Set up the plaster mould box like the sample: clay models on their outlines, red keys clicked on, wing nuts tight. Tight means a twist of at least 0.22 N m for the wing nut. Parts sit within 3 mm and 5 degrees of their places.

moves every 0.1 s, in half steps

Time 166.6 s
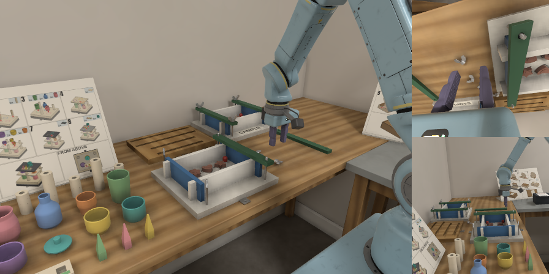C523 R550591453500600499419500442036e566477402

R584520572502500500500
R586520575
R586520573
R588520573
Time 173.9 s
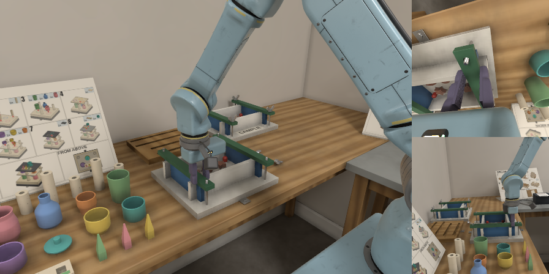C523 R492596409501600501419501441025e535482381

hold
hold
R500504500500500500510
R500504500500500500508
hold
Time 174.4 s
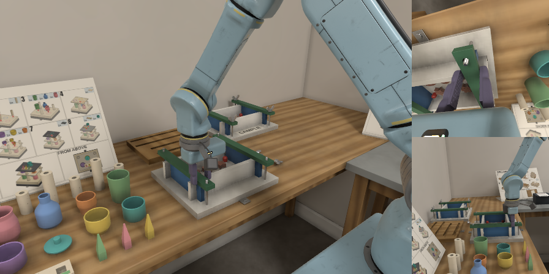C523 R492597409501600501419501441033e535482381

hold
R500492500
R498482500
R504468503500500502500
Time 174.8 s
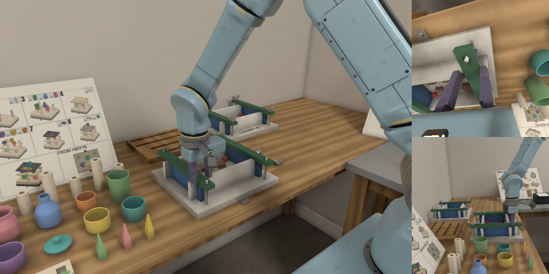C523 R492596409501600501419501441033e536481381

R512452510499498504500
R533456528501494506515
R558482551504490511500
R575500567506490513500
